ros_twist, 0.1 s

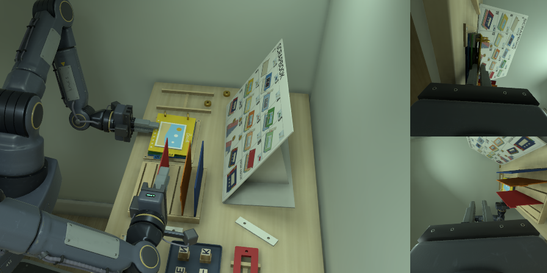R 496 113 216, -14 99 0, 0 0 -100, 15. L 325 461 30, 98 19 -7, 7 2 100, 7. Base. Camera 784 -551 966, -21 72 -66, 95 30 2

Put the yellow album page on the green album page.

right_twist: {linear: {x: 0.000, y: 0.000, z: 0.000}, angular: {x: 0.00, y: 0.00, z: 0.00}}
right_gripper: {position: 0.015}
left_twist: {linear: {x: -0.038, y: -0.032, z: 0.003}, angular: {x: 0.00, y: 0.00, z: 0.00}}
left_gripper: {position: 0.008}
cmd_vel: {linear: {x: 0.000, y: 0.000}, angular: {z: 0.00}}
